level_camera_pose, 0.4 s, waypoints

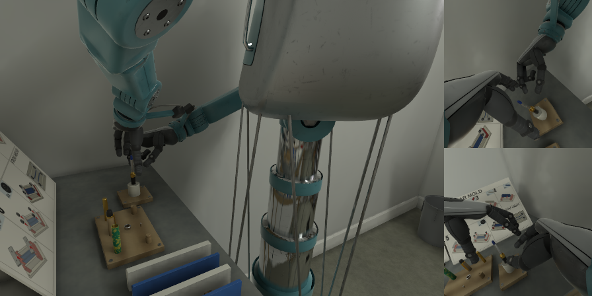R -205 276 656, -13 46 -88, -99 0 14, 12, tips 15 27 124, 15 66 125, 6 44 74. L -213 254 611, -7 100 6, 58 9 -81, 96, tips 15 10 123, 24 -104 125, 7 -104 126. Base. Camera 1157, 1 33 94, 100 -3 0
R449569414487546412401500514012t500500500i500500500m500500500 L447563403493600506558509419096t500500500i500500500m500500500 B500500500

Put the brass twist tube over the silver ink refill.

Ri500501500 L446555400494600506558508419061t500480502i500521501m500521500
